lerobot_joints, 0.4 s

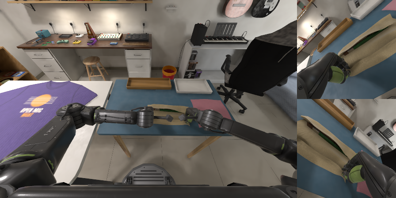R joints 35 62 -58 132 -153 76 -111, 396 -232 795, -1 1 -100, 100 -5 -1, 0, tips 15 39 124, 22 50 125, 2 48 124, -12 47 122, -28 49 109. L joints 62 20 -90 116 25 -94 91, 404 -7 794, 0 0 -100, -100 4 0, 0, tips 17 -45 122, 21 -58 124, 4 -50 124, -13 -51 122, -28 -53 110. Torso joints 367. Base. Head 0 49. Camera 98 -1 1333, 66 0 -75, 0 -100 0
{"right_j1.pos": 34.7, "right_j2.pos": 62.4, "right_j3.pos": -58.3, "right_j4.pos": 131.6, "right_j5.pos": -153.4, "right_j6.pos": 75.9, "right_j7.pos": -110.7, "right_grip.pos": 0, "right_thumb_x.pos": 15.1, "right_thumb_y.pos": 38.8, "right_thumb_z.pos": 123.9, "right_index_x.pos": 21.6, "right_index_y.pos": 49.5, "right_index_z.pos": 125.4, "right_middle_x.pos": 2.5, "right_middle_y.pos": 48.4, "right_middle_z.pos": 124.5, "right_ring_x.pos": -12.5, "right_ring_y.pos": 46.9, "right_ring_z.pos": 121.8, "right_little_x.pos": -27.9, "right_little_y.pos": 48.9, "right_little_z.pos": 109.2, "left_j1.pos": 62.4, "left_j2.pos": 19.6, "left_j3.pos": -90.0, "left_j4.pos": 115.9, "left_j5.pos": 25.5, "left_j6.pos": -94.1, "left_j7.pos": 91.0, "left_grip.pos": 0, "left_thumb_x.pos": 17.3, "left_thumb_y.pos": -45.0, "left_thumb_z.pos": 121.8, "left_index_x.pos": 20.7, "left_index_y.pos": -58.1, "left_index_z.pos": 124.2, "left_middle_x.pos": 4.2, "left_middle_y.pos": -49.6, "left_middle_z.pos": 124.4, "left_ring_x.pos": -12.7, "left_ring_y.pos": -50.5, "left_ring_z.pos": 121.8, "left_little_x.pos": -27.7, "left_little_y.pos": -52.8, "left_little_z.pos": 109.6, "t1.pos": 366.8, "forward.pos": 0.0, "left.pos": 0.0, "turn_left.pos": 0.0, "pan.pos": 0.1, "tilt.pos": 48.7}

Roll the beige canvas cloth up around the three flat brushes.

{"right_j1.pos": 38.6, "right_j2.pos": 62.7, "right_j3.pos": -56.4, "right_j4.pos": 132.5, "right_j5.pos": -148.2, "right_j6.pos": 79.1, "right_j7.pos": -112.8, "right_grip.pos": 0, "right_thumb_x.pos": 19.9, "right_thumb_y.pos": 73.1, "right_thumb_z.pos": 106.2, "right_index_x.pos": 18.7, "right_index_y.pos": 30.3, "right_index_z.pos": 115.9, "right_middle_x.pos": 5.0, "right_middle_y.pos": 40.1, "right_middle_z.pos": 120.6, "right_ring_x.pos": -12.5, "right_ring_y.pos": 47.1, "right_ring_z.pos": 121.7, "right_little_x.pos": -27.7, "right_little_y.pos": 49.2, "right_little_z.pos": 109.2, "left_j1.pos": 64.9, "left_j2.pos": 19.7, "left_j3.pos": -86.6, "left_j4.pos": 116.6, "left_j5.pos": 29.6, "left_j6.pos": -96.1, "left_j7.pos": 88.8, "left_grip.pos": 0, "left_thumb_x.pos": 19.8, "left_thumb_y.pos": -71.6, "left_thumb_z.pos": 107.8, "left_index_x.pos": 19.7, "left_index_y.pos": -43.0, "left_index_z.pos": 118.3, "left_middle_x.pos": 4.6, "left_middle_y.pos": -39.6, "left_middle_z.pos": 120.4, "left_ring_x.pos": -12.7, "left_ring_y.pos": -49.4, "left_ring_z.pos": 121.8, "left_little_x.pos": -27.6, "left_little_y.pos": -51.9, "left_little_z.pos": 109.6, "t1.pos": 366.7, "forward.pos": 0.0, "left.pos": -0.3, "turn_left.pos": 0.0, "pan.pos": 0.1, "tilt.pos": 48.7}
